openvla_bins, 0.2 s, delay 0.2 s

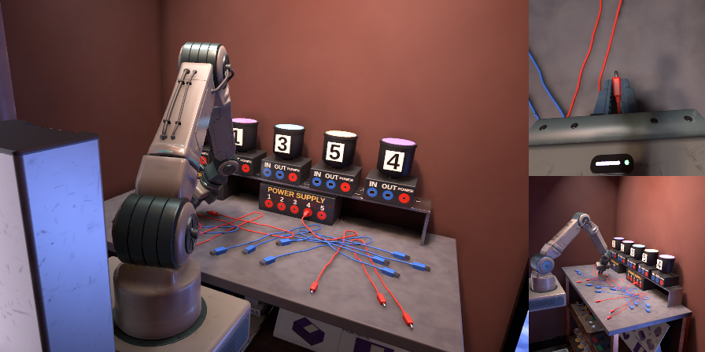R -239 107 1214, -56 68 48, 45 -24 86, 12. Base. Camera 502, 6 -95 -30

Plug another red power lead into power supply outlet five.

141 111 117 128 135 130 0 128 128 128
